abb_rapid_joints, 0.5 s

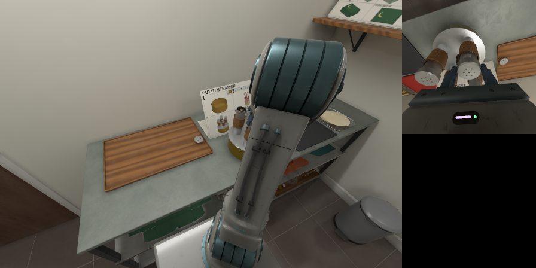R joints 42 12 -6 109 15 48 -50, 411 -328 1080, 27 -3 -96, 13 99 0, 56. Torso joints 530. Base. Head -23 44. Camera -1 118 1545, 66 -28 -70, -39 -92 0
MoveAbsJ [42.1,11.8,-6.5,109.4,15.5,48.1,-49.8], vmax, fine, tool0;
g_MoveTo 56.0;
Set_torso [529.9];
Set_base [0.0,0.0,0.0];
Set_head [-23.1,44.4];

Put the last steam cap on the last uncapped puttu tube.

MoveAbsJ [41.8,11.0,-6.6,108.4,14.9,49.9,-48.9], vmax, fine, tool0;
g_MoveTo 73.0;
Set_base [-0.1,-0.1,0.0];
